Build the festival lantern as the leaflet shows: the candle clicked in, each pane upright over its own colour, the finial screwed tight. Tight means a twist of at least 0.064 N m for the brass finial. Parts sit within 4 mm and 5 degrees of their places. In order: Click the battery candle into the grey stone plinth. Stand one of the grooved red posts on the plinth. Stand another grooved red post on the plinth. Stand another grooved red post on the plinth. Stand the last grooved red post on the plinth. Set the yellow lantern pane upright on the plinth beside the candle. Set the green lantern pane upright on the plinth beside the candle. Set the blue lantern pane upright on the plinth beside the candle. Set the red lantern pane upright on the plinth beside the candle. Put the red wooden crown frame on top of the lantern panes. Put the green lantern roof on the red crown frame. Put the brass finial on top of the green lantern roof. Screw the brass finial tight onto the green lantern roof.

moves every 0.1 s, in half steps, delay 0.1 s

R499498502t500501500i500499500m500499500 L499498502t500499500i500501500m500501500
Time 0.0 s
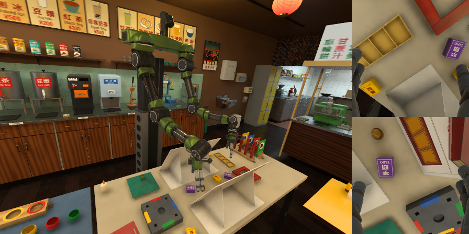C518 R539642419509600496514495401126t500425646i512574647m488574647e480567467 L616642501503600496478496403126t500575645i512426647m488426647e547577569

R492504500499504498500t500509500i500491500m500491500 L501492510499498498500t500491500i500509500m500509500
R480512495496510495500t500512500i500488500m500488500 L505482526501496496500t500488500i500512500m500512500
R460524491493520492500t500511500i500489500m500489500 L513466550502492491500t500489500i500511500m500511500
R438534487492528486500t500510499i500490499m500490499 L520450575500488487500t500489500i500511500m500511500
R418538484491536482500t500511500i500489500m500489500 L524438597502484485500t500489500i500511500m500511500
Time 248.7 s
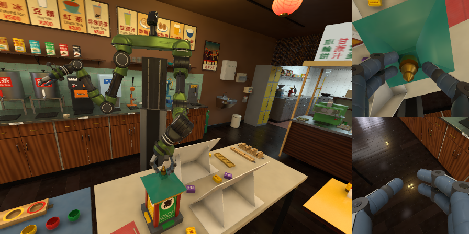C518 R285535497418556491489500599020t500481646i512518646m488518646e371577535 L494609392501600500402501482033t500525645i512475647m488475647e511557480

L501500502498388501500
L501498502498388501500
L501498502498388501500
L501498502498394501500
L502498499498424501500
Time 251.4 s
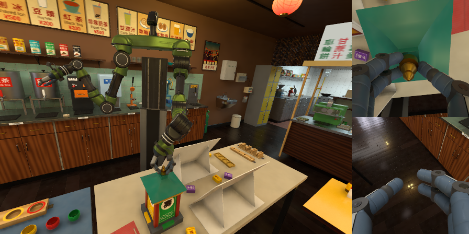C518 R285535497418556491489500599020t500481646i512518646m488518646e371577535 L494609392501600500402501479017t500517645i512482647m488485646e510560483

L503498503501614502500
L501498504501614502500
L501498504502606499500t500491497i500508498m500507498
L501498504502576499500t500497499i500503499m500502499
Lt500501500i500499500m500499500
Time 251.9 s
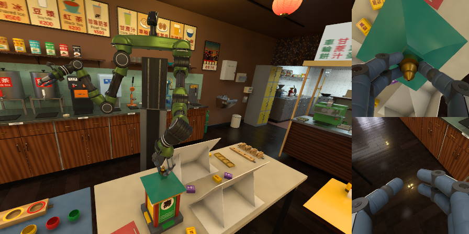C518 R285535497418556491489500599020t500481646i512518646m488518646e371577535 L494609392500600499417500555017t500518645i512482647m488485646e510545470

Lt500502500i500498500m500498500
L501498504500498500500t500503500i500497500m500497500
L501498504500464500500t500504500i500496500m500495500
L503498503500430500500t500505500i500495500m500492500
L503498503500402500500i500497500m500492500
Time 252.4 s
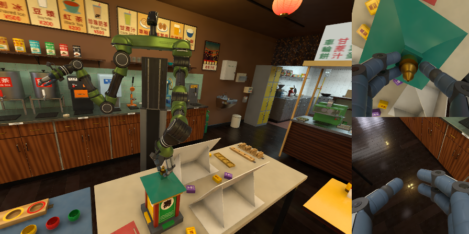C518 R285535497418556491489500599020t500481646i512518646m488518646e371577535 L493609392500600500417500556026t500522645i512477647m488480647e509542467

L503498503500392500500
L501498504498388501500t500501500m500499500
L501498502498388501500
L501498502499388502500
L501498502499388502500
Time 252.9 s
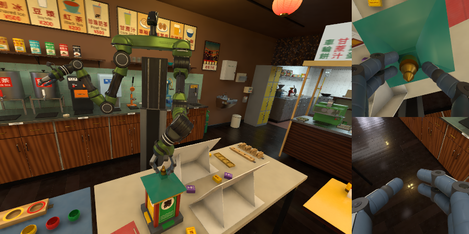C518 R285535497418556491489500599020t500481646i512518646m488518646e371577535 L494609392501600500402501482033t500525645i512475647m488475647e511556480

L501500502498388501500
L501500502498388501500
L502498501498388501500
L502498501498394501500
L502496501498424501500
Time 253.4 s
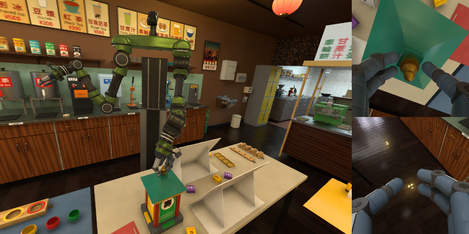C518 R285535497418556491489500599020t500481646i512518646m488518646e371577535 L494609391500600500445501417033t500525645i512475647m488475647e508565491

hold
hold
L501500502500496500500t500496500i500505500m500504500
Lt500495500i500506500m500505500
Li500506500m500505500
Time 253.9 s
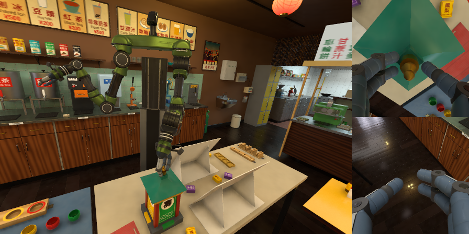C518 R285535497418556491489500599020t500481646i512518646m488518646e371577535 L494609391500600500468500405029t500523645i512477647m488477647e507567493

Lt500495500i500506500m500505500
Lt500495500i500506500m500505500
Lt500498500i500501499m500505500
Lt500501500i500501499m500505500
Lt500497499i500505498m500502499
Lt500491497i500508498m500504498
Lt500488496i500510497m500506497
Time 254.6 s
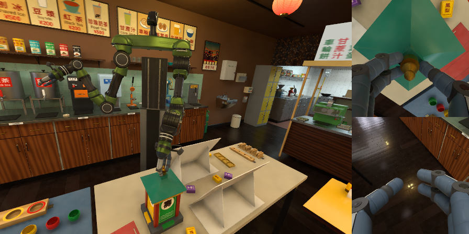C518 R285535497418556491489500599020t500481646i512518646m488518646e371577535 L494609391500600500468500405019t500519646i512482647m488483647e506567493

L502498501500506500500
L501498504500536500500t500491497
L501498504500570500500
L501498504500598500500
L502498501498608501500
L501498502499612502500t500490496
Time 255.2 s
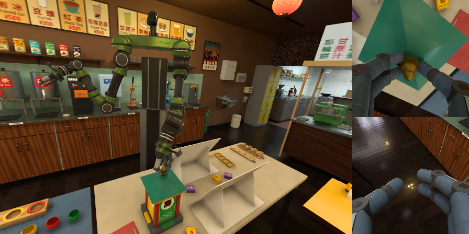C518 R285535497418556491489500599020t500481646i512518646m488518646e371577535 L494609392501600500440501420018t500518645i512482647m488484646e508566491

L501498502501612502500t500489496i500510497m500507498
L501498504501614502500t500488495i500511496m500509497
L501498504501614502500t500487495i500512496
L503498503501614502500
L501498504501612502500
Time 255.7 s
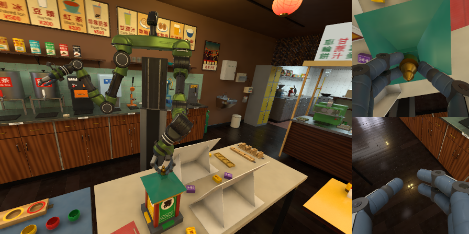C518 R285535497418556491489500599020t500481646i512518646m488518646e371577535 L494609392501600500401501488017t500517645i512482647m488484646e511557481

L501498504501612502500
L501498504501606502500
L501496504502576501500
L501496504502542499500
hold
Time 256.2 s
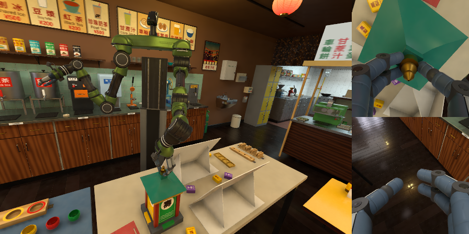C518 R285535497418556491489500599020t500481646i512518646m488518646e371577535 L494609392500600499419500559017t500517645i512483647m488484646e509542468

Lt500492497i500509498m500506498
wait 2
L501498504t500491497
Lt500493498i500506498m500505498
Lt500498499i500502499m500502499
Lt500501500i500499500m500499500
Lt500502500i500498500m500498500
L501498504500492500500t500503500i500497500m500497500
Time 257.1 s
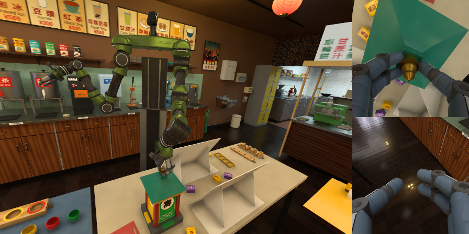C518 R285535497418556491489500599020t500481646i512518646m488518646e371577535 L494609392500600500424500564020t500519645i512482647m488483646e509540467

L501498502500462500500t500504500i500496500m500496500
L501500502498428501500t500505500i500495500m500494500
L502498501498402501500m500495500
L503498503499392502500m500497500
L503498503499388502500i500499499
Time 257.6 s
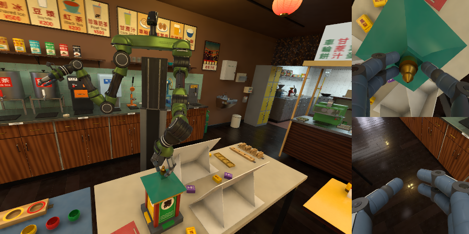C518 R285535497418556491489500599020t500481646i512518646m488518646e371577535 L493609392501600500407501537031t500525645i512476647m488476646e510548472

L501498504501388502500
L501498502501386502500
L501498502498386501500
L501500502498386501500
L501498502498388501500
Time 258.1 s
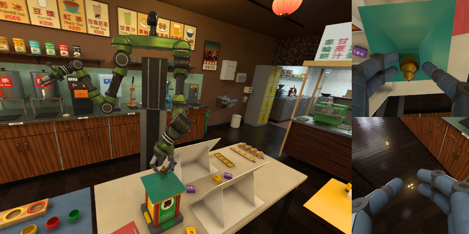C518 R285535497418556491489500599020t500481646i512518646m488518646e371577535 L494609391500600501409501458033t500525645i512475646m488476646e510561485

L501498502498388501500
L502498501498394501500
L502498499498424501500
L500498500498458501500
hold
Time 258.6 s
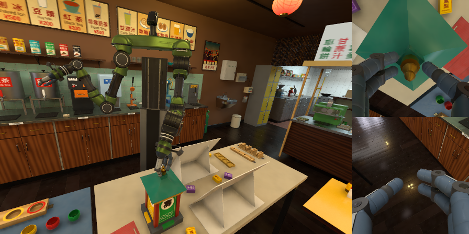C518 R285535497418556491489500599020t500481646i512518646m488518646e371577535 L494609391500600500463500407033t500525645i512475646m488475646e507567493

Lt500496500i500504500m500504500
Lm500505500
Lt500496500i500504500
Lt500496500i500504500m500505500
Lt500496500i500504500m500505500
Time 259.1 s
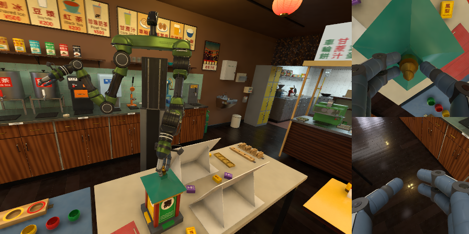C518 R285535497418556491489500599020t500481646i512518646m488518646e371577535 L494609391500600500469500405025t500522645i512479646m488479646e506567493

Lt500496500i500504500m500505500
Lt500501500i500499500m500505500
Lt500497499i500502499m500502499
Lt500492497i500506498m500505498
Lt500488496i500509498m500507497
L503498503500506500500t500491497i500506498m500506498
L501498504500536500500i500507498m500506498
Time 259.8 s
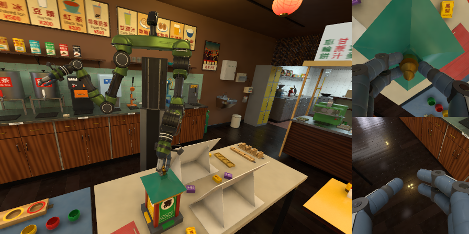C518 R285535497418556491489500599020t500481646i512518646m488518646e371577535 L494609391500600500469500405018t500518645i512482646m488484646e506567493

L501498504500570500500m500507498
L501498504500598500500t500491497
L503498503500610500500
L502498501499614502500t500490496m500508497
L502498501499614502500t500489496i500509497
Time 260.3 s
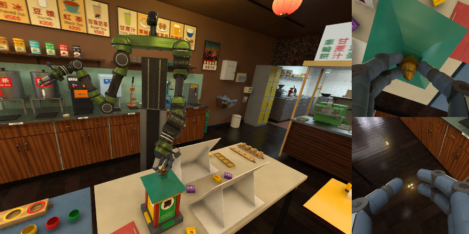C518 R285535497418556491489500599020t500481646i512518646m488518646e371577535 L493609392501600501429501429018t500518645i512482646m488484646e509565490

L501498502499614502500t500488496m500509497
L501498504501614502500
L501498504501614502500
L503498503501614502500t500489496
L501498504500614500500
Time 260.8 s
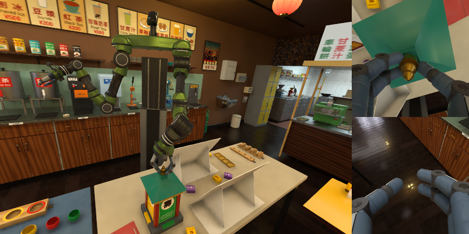C518 R285535497418556491489500599020t500481646i512518646m488518646e371577535 L494609392501600500400501503017t500517645i512482646m488484646e511555478

L501498504500608500500t500492497i500507498m500507498
L501498504502576499500t500497499i500502499m500502499
Lt500501500i500499500m500499500
Lt500502500i500498500m500498500
L501498504500498500500t500503500i500497500m500497500
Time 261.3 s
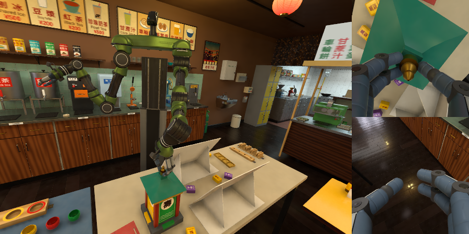C518 R285535497418556491489500599020t500481646i512518646m488518646e371577535 L493609392500600500422500563020t500518645i512481646m488483647e509541467

L501498504500464500500t500504500i500496500m500496500
L501498502500430500500t500505500i500496500m500493500
L502498501500402500500m500493500
L503498503500392500500m500497500
L503498503498388501500
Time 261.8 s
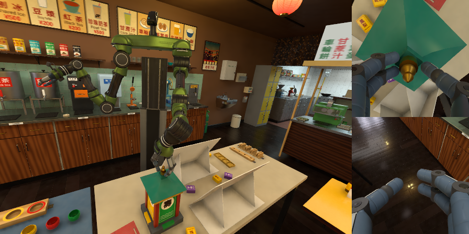C518 R285535497418556491489500599020t500481646i512518646m488518646e371577535 L493609392501600500407501538031t500524645i512476646m488476647e510547472

L501498504498388501500
L501498502499388502500
L501498502499388502500
L502500501498388501500
L501500502498388501500
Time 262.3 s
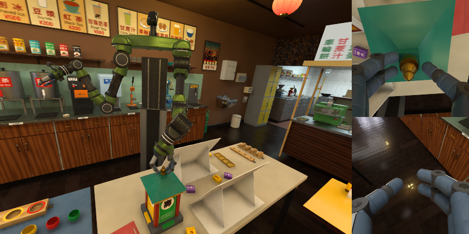C518 R285535497418556491489500599020t500481646i512518646m488518646e371577535 L494609392501600501409501459033t500525645i512476646m488475647e510561485

L501498502498388501500
L501498502498394501500
L502498499498424501500
hold
hold
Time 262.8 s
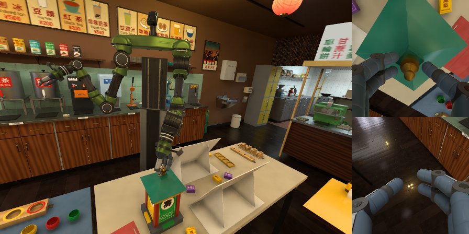C518 R285535497418556491489500599020t500481646i512518646m488518646e371577535 L494609391500600501462500408033t500525645i512476646m488475647e507567493

L501498502t500497500i500504500m500504500
Lt500496500m500505500
Li500505500m500505500
Lt500496500i500505500m500505500
Lt500496500i500505500m500505500
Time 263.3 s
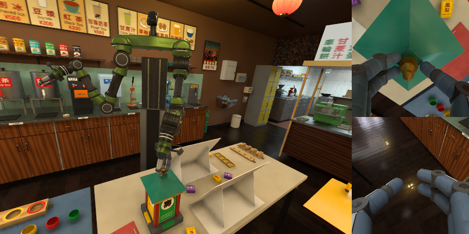C518 R285535497418556491489500599020t500481646i512518646m488518646e371577535 L494609391500600500467500405025t500522645i512479646m488479647e506567493

Li500499500m500505500
Lt500501501i500499500m500505500
Lt500498499i500504499m500502499
Lt500493497i500508498m500506497
Li500507498m500504498
L503498503500504500500t500492497m500505498
L503498503500534500500i500507498m500506498
L501498504500570500500
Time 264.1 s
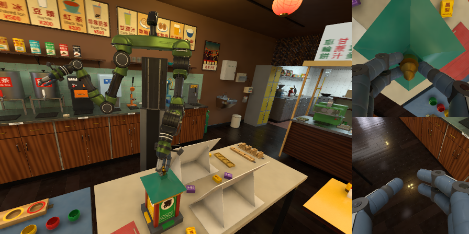C518 R285535497418556491489500599020t500481646i512518646m488518646e371577535 L494609391500600500467500406019t500518645i512482647m488484646e506567493

L501498504500598500500
L502498501498608501500t500492498
L501498502499612502500i500508498m500506498
L502498501499612502500t500490496i500509497m500507497
L501498504501614502500t500489496i500510497m500508497
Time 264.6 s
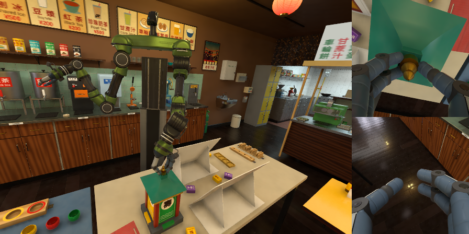C518 R285535497418556491489500599020t500481646i512518646m488518646e371577535 L493609392501600500418501442018t500518645i512482647m488484646e509563488

L501498504501614502500
L501498504501614502500
L503498503501612502500
L501496504502612501500
L501496504502606499500
